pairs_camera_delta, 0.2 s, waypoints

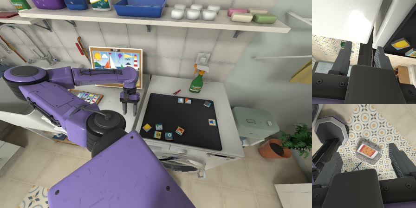R 519 384 -114, 0 61 79, 64 61 -47, 94. L -149 51 629, -9 90 42, 98 15 -10, 47. Base. Head 50 52. Camera 608, 0 -61 -79

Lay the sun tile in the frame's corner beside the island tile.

R: position x=+0 y=+0 z=+0 | L: position x=+71 y=+41 z=-10 rotation rx=-1.0 ry=+14.7 rz=+18.3 | base forward=+0 left=+0 turn_left=+0.0 | head pan=-0.1 tilt=+0.0
